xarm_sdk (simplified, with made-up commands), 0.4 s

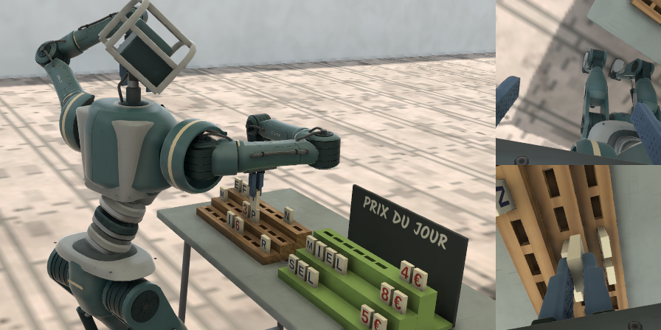R 393 -120 159, 0 1 -100, -95 30 0, 11. L 268 277 434, 1 0 -100, 0 -100 0, 110. Base. Camera -1053 -1325 846, 72 62 -31, 66 -75 4
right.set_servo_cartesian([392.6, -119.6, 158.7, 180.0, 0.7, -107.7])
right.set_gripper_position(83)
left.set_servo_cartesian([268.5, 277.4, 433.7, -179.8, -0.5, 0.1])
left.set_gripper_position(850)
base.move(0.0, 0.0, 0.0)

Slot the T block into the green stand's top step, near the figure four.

right.set_servo_cartesian([377.5, -221.7, 169.1, 180.0, 0.7, -107.7])
right.set_gripper_position(0)
left.set_servo_cartesian([268.4, 277.4, 433.7, -179.8, -0.5, 0.1])
base.move(-0.1, 0.1, 0.0)
